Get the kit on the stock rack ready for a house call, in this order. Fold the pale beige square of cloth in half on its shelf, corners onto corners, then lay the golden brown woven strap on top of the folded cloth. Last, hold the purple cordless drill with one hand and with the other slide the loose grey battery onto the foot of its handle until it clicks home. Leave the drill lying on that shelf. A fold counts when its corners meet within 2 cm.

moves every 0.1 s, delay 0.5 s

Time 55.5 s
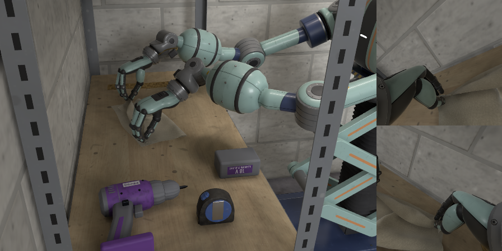C528 R452621532483596476408476468000t515539623i520553625m504551624r487549622e557601583 L468624478473596489584529546006t515465624i521443625m504443625r488444622e574589449

Lt500495500m500505500r500504500
Lt500493500
Lt500494499i499503499m500501499
Lt501492497i499506498m500503498
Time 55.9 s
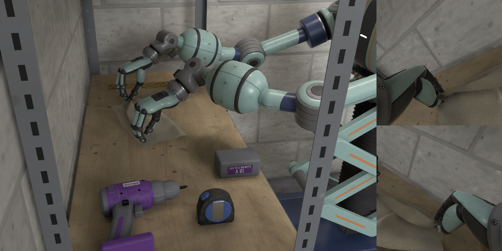C528 R452621532483596476408476468000t515539623i520553625m504551624r487549622e557601583 L468624478473596489584529546000t515461624i521448626m504448625r488449622e574589449

Lt501485496i499509497m501505498
Lt502483494i499511496m501505498
hold
Lt501483494
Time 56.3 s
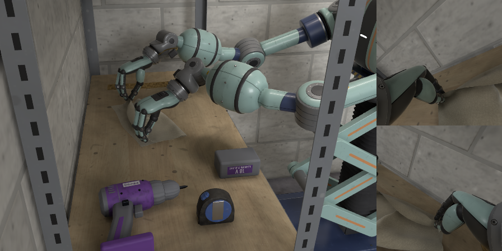C528 R452621532483596476408476468000t515539623i520553625m504551624r487549622e557601583 L468624478473596489584529546000t515460626i522449626m504452626r488453622e574589449

hold
hold
hold
hold
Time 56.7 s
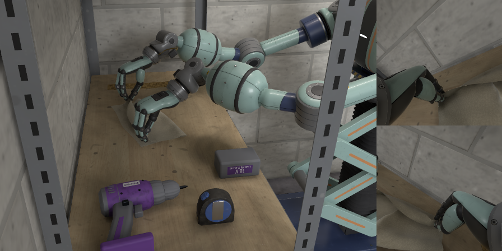C528 R452621532483596476408476468000t515539623i520553625m504551624r487549622e557601583 L468624478473596489584529546000t515459626i522450626m504452626r488453622e574589449

R502496501 L502495500
R501492501 L503490501
R501489501 L504485501
R501488501 L505482501
R500488501 L505480501
R500488501 L505479501
R500489501 L506481501
R501492501 L506484501
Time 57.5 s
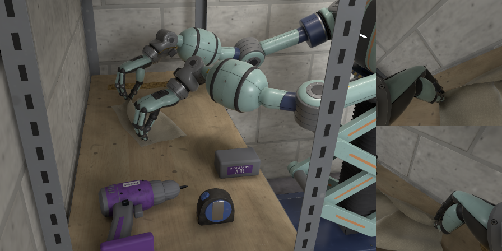C528 R452620533483596476408476468000t515539623i520553625m504551624r487549622e556599583 L469621479473596489584529546000t515459626i522450625m504452626r488453622e574587449

R502495501 L504491501
L502496501
hold
hold
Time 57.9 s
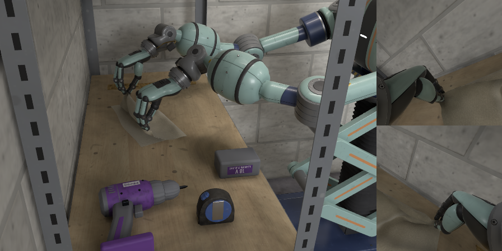C528 R451615533483596476408476468000t515539623i520553625m504551624r487549622e555596582 L470613479472596489584529546000t515459626i522450625m504452626r488453622e574584447

hold
R506492502501500499500 L505492502500500499500e497493506
R509486505 L510485504501500498500
R513480508502501498500 L516479506501500498500
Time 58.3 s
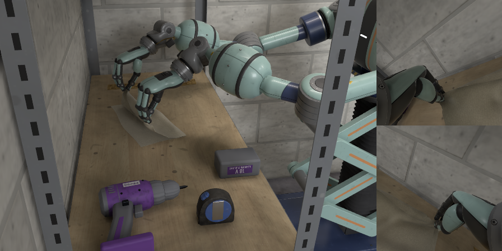C528 R450614533483596476408476468000t515539623i520553625m504551624r487549622e555595582 L471610479473596489584529546000t515459626i522450625m504452626r488453622e574583447

R517479510503501497500 L520478509502500497500
R521479511503501498500 L523478511502500496500
R525483512503501497500 L526481512503500496500
R527490513504500497500 L529486513503500495500
R529494513504500497500 L531491514502500495500
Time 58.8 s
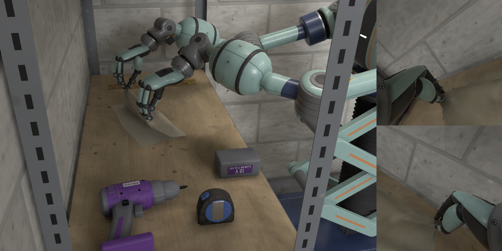C528 R452610534484596477408477468000t515539623i520553625m504551624r487549622e555595584 L473606480474596490584527546000t515459626i522450625m504452626r488453622e574580446

R528500513503500497500 L530497514502500495500
R527503513503500497500 L528502514502500495500e500503501
R522504511503500497500 L524504511502500496500
R518504508 L519503509502500497500
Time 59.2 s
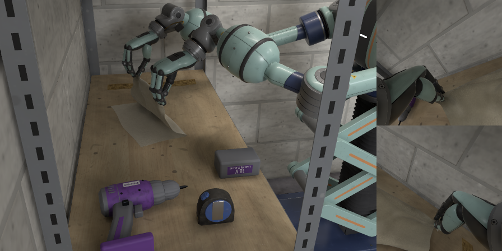C528 R461603539488598482407483469000t515539623i520553625m504551624r487549622e556598590 L484598485479598493586522547000t515459626i522450625m504452626r488453622e574578443

R510502504501500499500 L511502505
hold
hold
R502499500
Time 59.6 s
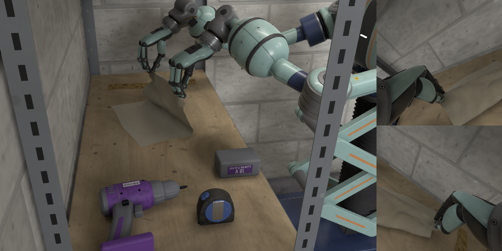C528 R473603544491599487406487468000t515539623i520553625m504551624r487548622e558604596 L496598491486599496587515547000t515459626i522450625m504452626r488453622e575579442

hold
hold
hold
hold
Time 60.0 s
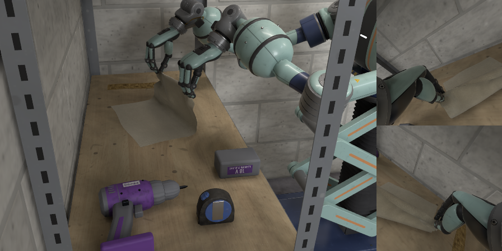C528 R476604546493599488406489468000t515540623i520553625m504551624r487549622e559605597 L500599492488599498587512547000t515459626i522450626m504452626r488453622e575580442

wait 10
R495499497 L494498497499500501500
R488500493499500501500 L486498493
R482502488498500502500 L479500489499500502500
R479504486497500503500 L475503486499499503500
R477506487496500504500 L474507486499500503500
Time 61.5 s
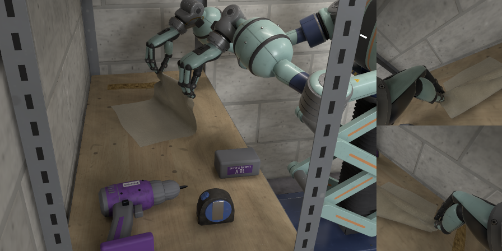C528 R476604546493599488406489468000t515540623i520553625m504551624r487549622e559605597 L500599492488599497587512547000t515459626i522450626m504452626r488453622e575580442

R478508488496500504500 L474511487499500502500
R480512489497499504500 L476516488
R482515489497499504500 L478519489
R485517491496500503500 L482520490
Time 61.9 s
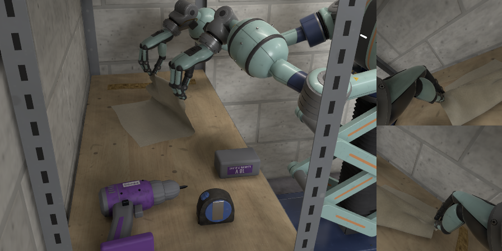C528 R468605542491599486406487468000t515540623i520553625m504551624r487548622e557602592 L491599488485599496587515548000t515459626i522450625m504452626r488453622e574579443

R488518493496500502500 L486520493e497504512
R491518495 L490519494
R493517495498499502500 L492517495
R495514496 L495515497501500500500
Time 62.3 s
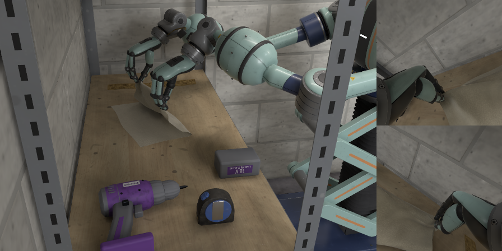C528 R458610536486597481407480468000t515540623i520553625m504551624r487549622e556600587 L479606483484599495586516548000t515459626i522450625m504452626r488453622e574581446

R498511499 L497511498
R500504500 L500505499500500500500
R502501500 L502501500
hold
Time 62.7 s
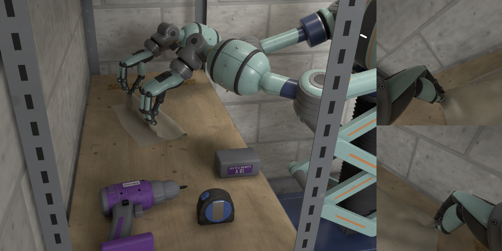C528 R453618533484596477408477468000t515540623i520553625m504551624r487548622e556600584 L473614480484599495586516547000t515459626i522450625m504452626r488453622e573582448

hold
hold
hold
hold
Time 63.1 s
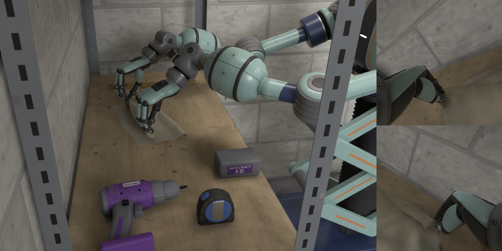C528 R451622533483596476408476468000t515540623i520553625m504551624r487548622e557600583 L472618479484599495587516548000t515459626i522450625m504452626r488453622e573584449

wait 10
R507493503 L507493503
R511487506501501500500 L513486505
R515481510502501500500 L518479508
R518477512502501499500 L521475510
R520476512502500498500 L523474511
R522476512502500498500 L525474512
R523476511501500498500 L526476512500500499500
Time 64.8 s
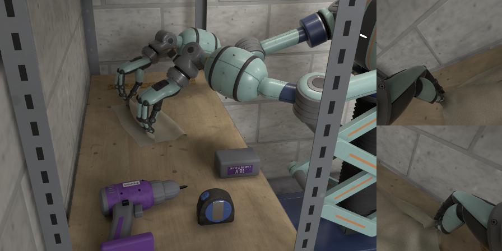C528 R452620534483596476408476469000t515540623i520553625m504551624r487548622e557601584 L473616480484599495587516548000t515459626i522450625m504452626r488453622e573583448

R523478511501500497500 L526479512e499493500
R524483511501500496500 L526485512501500498500e500495499
R523490511501500496500 L526491512
R518497509 L521498509
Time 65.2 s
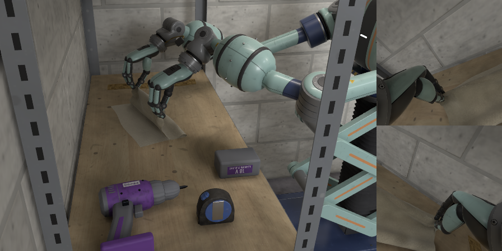C528 R460611538484597480407479469000t515540623i520553625m504551624r487548622e558603590 L482606484484599495586516548000t515459626i522450625m504452626r488453622e574581444

R512502506501500498500 L513503506
R503507501500500499500 L502508501
R494511496 L493511496500500499500
R487514492500499502500 L485514492
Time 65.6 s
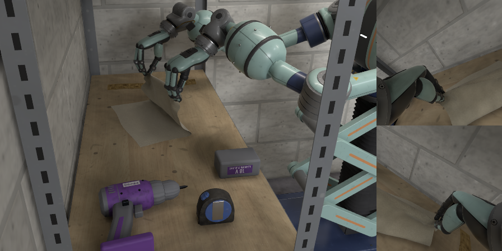C528 R470603543488598481407483469000t515540623i521553625m504551624r487548622e559605595 L493598489485599496587515548000t515459626i522450625m504452626r488453622e575579442

R483515491500499503500 L480516490
R482516491499500503500 L479518489
R482516491499500503500 L480519489
R484517491499500503500 L481520490
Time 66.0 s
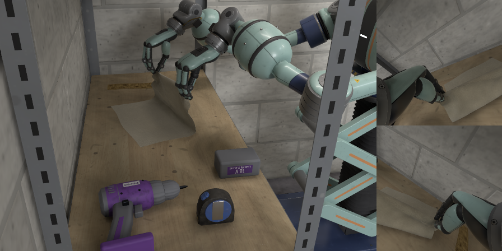C528 R473605545490598482406485469000t515540623i521553625m504551624r487548622e560606596 L497601491486599496587514548000t515459626i522450625m504452626r488453622e575581442

R485516492 L482519491
R486516493499500502500 L483518492
R487514493499500503500 L485517492
R490512493 L487515493
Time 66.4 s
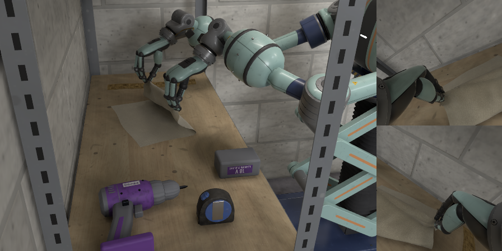C528 R465612541487597481407482468000t515540623i521553625m504551624r487548622e559606591 L488608487487599496587513548000t515459626i522450626m504452626r488453622e575583444

R492510495 L489512494
R494508496500500501500 L491510495
R496506497 L494507496e497499511
L498504498
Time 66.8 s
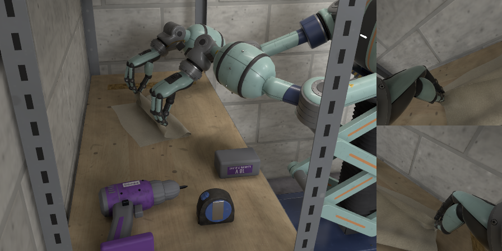C528 R457620537485597480408479468000t515540623i521553625m504551624r487548622e558605587 L479617483487599496587513548000t515459626i522450626m504452626r488453622e574586447

R501500500500501501500
hold
hold
hold
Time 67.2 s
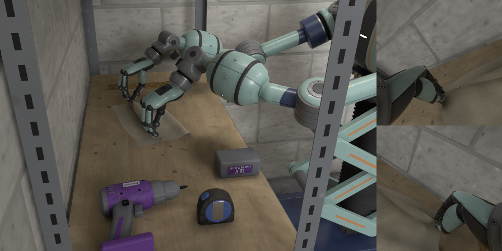C528 R453624535483596479408477468000t515540623i521553625m504551624r487549622e558603584 L474622480487599496587513548000t515459626i522450626m504452626r488453622e574587449

hold
Rt501502499i500499499m500503500r500503500
Rt501496501i500505500m500508501r500508500
Rt501491501i500509500m500511501r500513500
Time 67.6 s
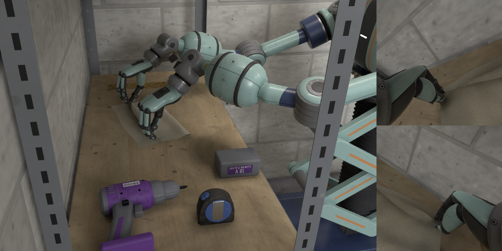C528 R452625535482596480408476469000t515540623i521553625m504551624r487548622e558603584 L473623480486599496587514548000t515459626i522450626m504452626r488453622e574586449

Rt500490502i500510501m500509501r500509500
Rt500494501i500506501r500508500
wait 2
R503497501t500499500i500501500m500501500r500502500
R503492501
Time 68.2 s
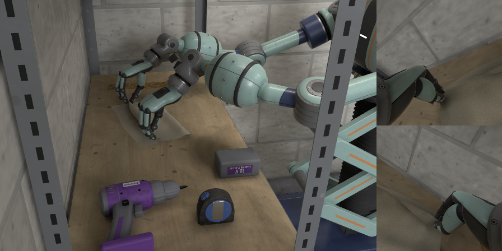C528 R452625535482596480408476469010t515534624i521559625m504560625r487558622e558603584 L473623480486599496587514548000t515459626i522450625m504452626r488453622e574586449

R502486502t500499500m500501500
R502479503501500500500t500497500i500502500m500503500r500502500
R502475505502500499500t500498500m500502500r500501500
R502476506502500499500t500497500i500503500m500503500r500503500
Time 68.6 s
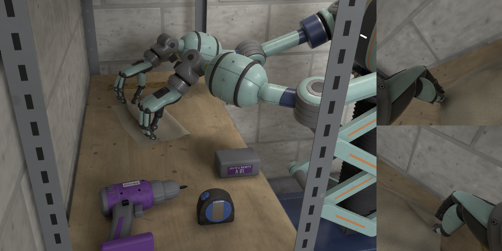C528 R452625535482596480408476469017t515531624i521563625m504563625r487564622e558603584 L473623480486599496587514548000t515459626i522450625m504452626r488453622e574586449

R502479507502500499500
R502487505502500499500
hold
hold
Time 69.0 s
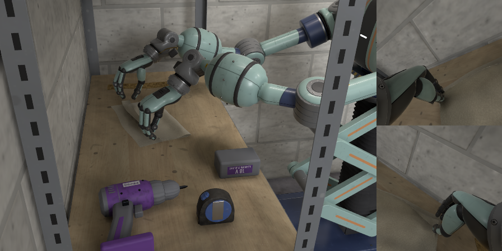C528 R452619536482597481408477469021t515529624i521565625m504565625r487565622e556599584 L473623480486599496587514548000t515459626i522450625m504452626r488453622e574586449

hold
hold
R503498500
hold
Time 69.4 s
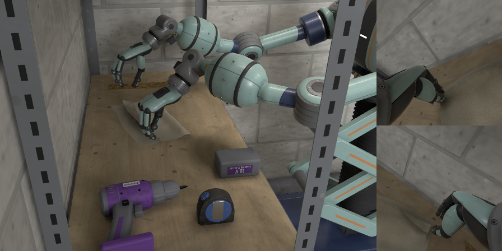C528 R452612538484597483407479468026t515527624i521567625m504567625r487568622e555595584 L473623480486599496587514548000t515459626i522450625m504452626r488453622e574586449

hold
hold
Lt501486495i498508497m500503498r499499500
Lt501496498i499499500m500496499r499493500
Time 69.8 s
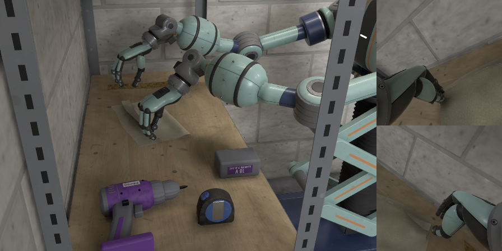C528 R452612538484597484407479468026t515527624i521567625m504567625r487568622e555595584 L473623480486599496587514548000t515459626i522450625m504452626r488453622e574586449

Lt500507499i499491500m500488500r499484502
Lt500511499i499491499m500488499r500488500
Lt501512499i499486499m500487500r501492499
Lt500507500i500491500m500493500r501496499
Lt500502500m500497501
Li500500501
L501498499r500499500
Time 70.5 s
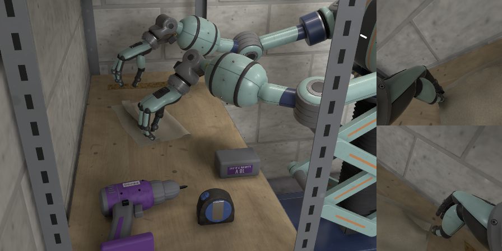C528 R452612538484597484407479468026t515527624i521567625m504567625r487568622e555595584 L473623480486599496587514548000t514461625i521447626m504445625r487442623e574586449

L498497498
L496494498t500501500i500499500m500499500r500498500
R502499500 L495490497i500499499
L498485497500500501500t500503500i500498499m500497500r500498500
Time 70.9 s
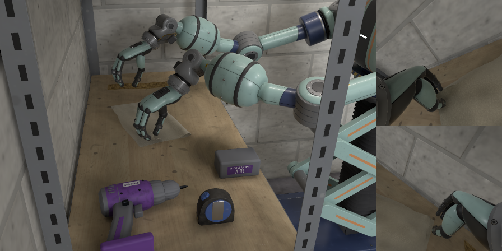C528 R452612538484597484407479468026t515527624i521567625m504567625r487568622e555595584 L473623480486599496587514548019t515470624i521436626m504436625r488437622e574586449

L503480498500500502500t500502500m500498500
L507478499499500502500t500502500i500497500m500498500r500498500
L510479500499500502500t500502500m500498500
L509485501499500502500
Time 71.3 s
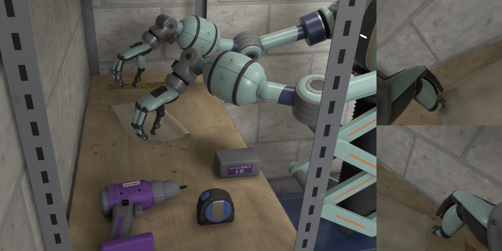C528 R452612538484597484407479468026t515526624i521567625m504567625r487568622e555595584 L471621479487599496587514548019t515470624i521436626m504436626r488435622e573585451

L505493500
hold
hold
L502499501
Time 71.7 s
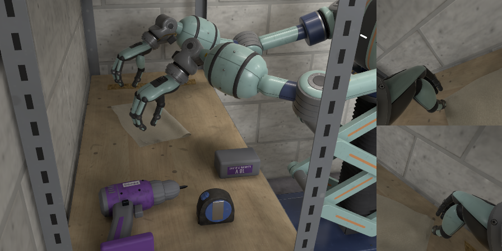C528 R452612538484597484407479468026t515526624i521567625m504567625r487568622e555595584 L473612478484599495586517547024t515473624i521433625m504433626r488433622e573582448

hold
hold
hold
L503499501
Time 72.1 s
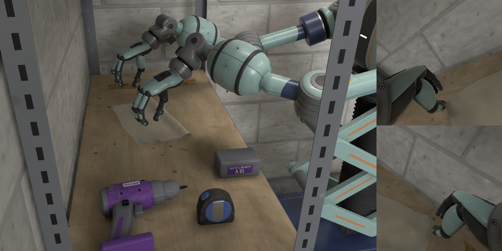C528 R452612538484597484407479468026t515527624i521567625m504567625r487568622e555595584 L473611478483598495586518548026t514474624i521433625m504432626r488433622e573582447

hold
L502499500
hold
R502499500 L502500500
R499502496499501504500 L502504500499500502500
R495505491498501509500 L502509499498500503500
R490509487498501513500 L502513499497500504500
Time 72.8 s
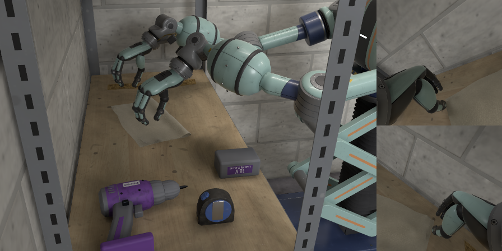C528 R452612538484597484407479468026t515526624i521567625m504567625r487568622e555595584 L474611479483598495586518548026t514474624i521433625m504432626r488433622e573582447

R488511486498501516500 L502514500497500505500
R488513486498501517500 L502516500498500505500
R490514487498501515500 L502515499498500504500e501508503
R493513490498501511500 L501513499498500503500
R497511494499501507500 L501510499
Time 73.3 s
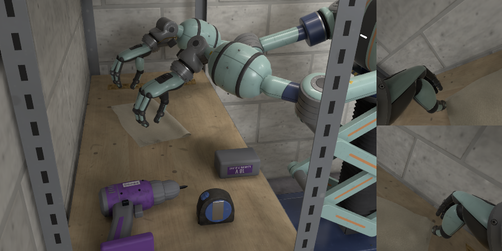C528 R449613535476595482409471469026t515526624i521567625m504567625r487568622e556599583 L474614478480598493586521547026t514474624i521433625m504432626r488433622e574585446

R500511497 L502509500
R501510499 L501507500
R501506500 L501505500
R502505500 L501504501
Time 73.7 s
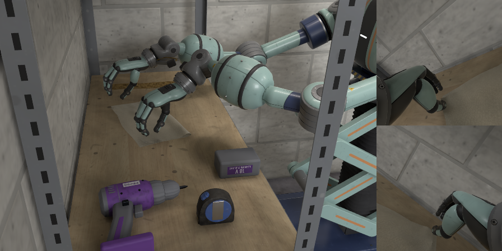C528 R443619529455587480418451472026t515526624i521567625m504567625r487568622e559605579 L473621478474596489584528546026t514474624i521433625m504432626r488432622e576588444

hold
L502501500t501500500
hold
Rt500499500
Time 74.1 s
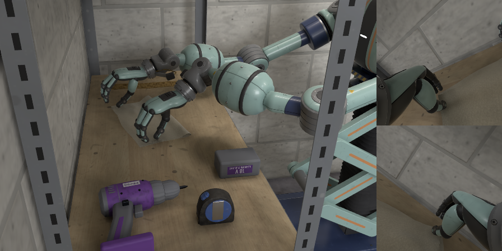C528 R441624528451585480419447473026t515526624i521567625m504567625r487568622e559605578 L473625478473596489584529546026t514474624i521433625m504432626r488432622e576590445

R503500501
R502499502 Lt501501500
R502499503t500498501 Lt501502501
R502499504
R502499505t499498501
R501499504
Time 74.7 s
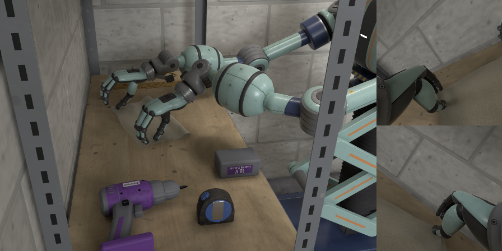C528 R441625528451585480419447473025t515528624i521567625m504567625r487568622e559605578 L473625478473596489584529546025t515473624i521433625m504432626r488432622e576590445

R502499503t499497500 Lt500503500
R503495502
R505490503500500499500t499498500
R508483505500500497500t499500500 L502496500t500503501
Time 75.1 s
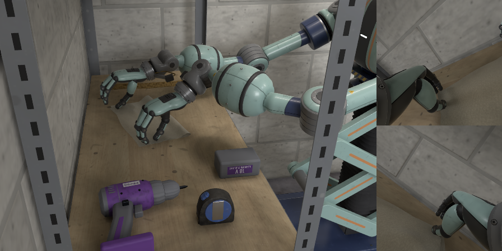C528 R440625529451585480419447473025t516527625i521567625m504567625r487568622e559605578 L473625478473596489584529546025t515473624i521433625m504432626r488432622e576590445

R512480508500501494500t500501500 L503491500
R516478511501503491500 L505483499
R518479513502503490500t500501500 L507477498t500499500
R517481512502503490500e494485505 L510473497t500498499
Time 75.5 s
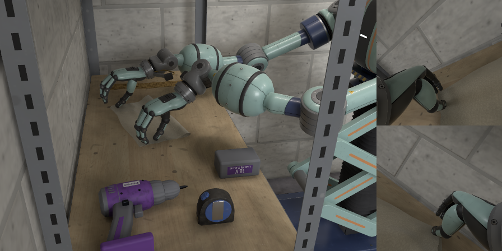C528 R440623531452585480419448473028t515525625i521567625m504567625r487568622e559605579 L473625478473596489584529546025t515473624i521433625m504432626r488432622e576590445

R514486510501502491500 L512473497
R508491507 L512476497
R504497502500500498500 L510480497
L506488498
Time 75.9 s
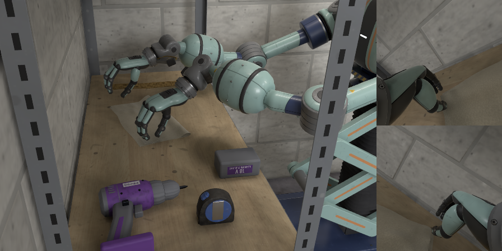C528 R446615535461591483413458475027t515526625i521567625m504567625r487568622e558604583 L475619477473596489584529546028t515476625i521433625m504432626r488432622e576588443

hold
hold
hold
R505499506499506499500t500499500i500501500m500501500r500501500 L502494493499501500500
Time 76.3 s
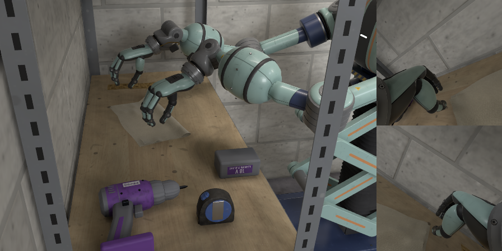C528 R449612538469594484409466476026t515526625i521567625m504567625r487568622e557601586 L479609476473596489584529546026t515474624i521433625m504432626r488432622e577585439

R507499511499512498500 L503489486497503500500e502494494
R509499516498517496500t500497500i500503500m500503500r500503500 L503485479495504500500e503490490
R510498520497521495500t500499500i500501500m500501500r500501500 L503484474494504500500t500502500i500498500m500498500r500498500
R511499523497524495500t500497500i500504500m500504500r500504500 L503485468493505500500
R512499523498525494500t500499500i500501500m500501500r500501500 L502486465493506500500i500498500r500498500
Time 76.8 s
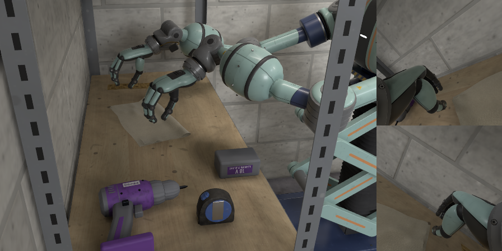C528 R449612538469594485409466477026t515526625i521567625m504567625r487568622e557602586 L479608475473596489584529546026t515474624i521433625m504432626r488433622e577584438

R512499523498526494500t500496500i500504500m500504500r500504500 L502489462492506500500t500504500i500496500m500496500r500496500
R512498523497527494500t500499500i501500500m501500500r501500500 L502492461492506500500t500502500i500498500m500498500r500498500
R512499523497526494500t500496500i500503500m500503500r500503500 L502495461492507500500t500505500i500496500m500496500r500495500e510497485
R512500524498525494500t500499500i500501500m500501500r500500499 L501496460492507500500t500502500i500499500m500499499r500498500e510496486
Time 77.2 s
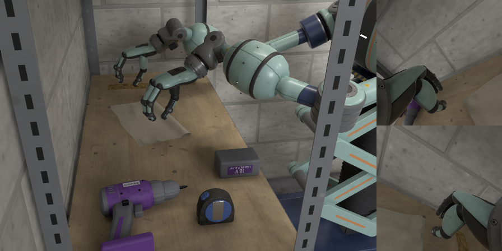C528 R453612545471595489404471504030t515524625i521570625m504570625r487570622e558605586 L480603465472595483586532539028t515475624i521432625m504431626r488432622e581580430

R512500523498525494500t500496500i500504500m500504500r500504500 L502496460491506500500t500505500i500496500m500496499r500496500e510499488
R512499523497526494500t501500500i500501500m500501500r500501500 L502496460491506500500t500501500i500499500m500499500r500499500e510499489
R513499524497526494500t501496500i500503500m500503500r500504500 L502497459492507500500t500504500i500496500m500496500r500496500e510498489
R513499524497525494500t500499500i500501500m500501500r500501500 L501496460492507501500t500501500i500498500m500498500r500498500
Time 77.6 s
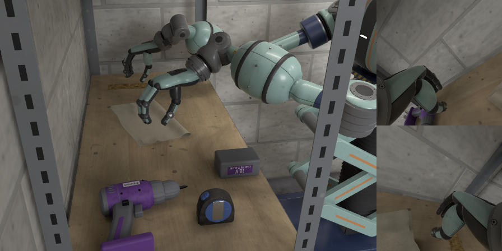C528 R457612555476597495411481542036t515521625i521572626m504572625r488573622e558604583 L480598449470592475590536526034t515478624i521429625m504428626r488428622e587578421

R512499522498524494500t500496500i500504500m500504500r500504500 L501496465492506501500t500505500i500495500m500495500r500495500
R511499521498523494500t500499500i500501500m500501500r500501500 L502497468493505500500t500501500i500499500m500499500r500499500
R510499517498519495500t500496500i500503500m500503500r500503500 L502497474495504500500t500504500i500496500m500496500r500496500
R508499514499514497500t500494500i500505500m500505500r500505500 L502497479496503500500t500507500i500494500m500494500r500494500
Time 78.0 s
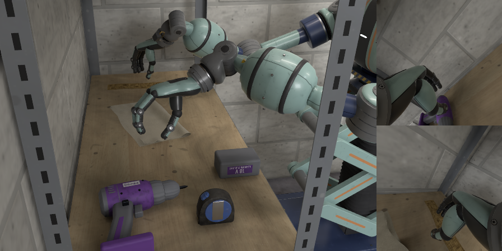C528 R462612566484599498432490573041t515519625i521575626m504575625r488576622e557600581 L479597431468588466592538512041t515481624i521425625m504425625r488425622e594576413

R506499508499508498500r500505500 L502498489497502500500t500509500i500491500m500491500r500491500
hold
hold
hold
